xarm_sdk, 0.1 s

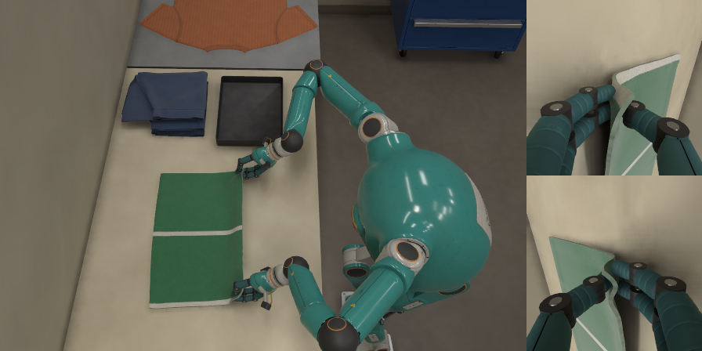R 533 -223 37, 71 0 -70, -70 0 -71, 0, tips 0 -7 147, 12 5 147, -12 6 147. L 534 226 37, 71 0 -70, 70 -1 71, 0, tips 0 7 146, 12 -7 148, -12 -6 147. Base. Camera 457 950 1651, 0 -58 -81, -100 0 0
right.set_servo_cartesian([533.2, -223.0, 36.6, -134.4, -0.2, -90.0])
right.set_gripper_position(0)
right.move_thumb(0.0, -7.5, 146.7)
right.move_index(11.5, 5.0, 146.9)
right.move_middle(-11.5, 6.0, 147.5)
left.set_servo_cartesian([534.2, 226.2, 37.0, 134.5, -0.1, 89.6])
left.set_gripper_position(0)
left.move_thumb(0.0, 6.8, 146.2)
left.move_index(11.5, -6.9, 147.6)
left.move_middle(-11.5, -5.7, 147.4)
base.move(0.0, 0.0, 0.0)

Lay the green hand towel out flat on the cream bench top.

right.set_servo_cartesian([531.5, -223.0, 35.2, -134.6, -0.2, -90.1])
right.move_thumb(0.0, 9.3, 138.4)
right.move_index(11.5, -6.7, 141.3)
right.move_middle(-11.5, -6.4, 141.1)
left.set_servo_cartesian([533.1, 226.3, 36.3, 134.5, -0.2, 89.6])
left.move_thumb(0.0, -8.0, 139.1)
left.move_index(11.5, 5.5, 142.3)
left.move_middle(-11.5, 6.6, 142.4)
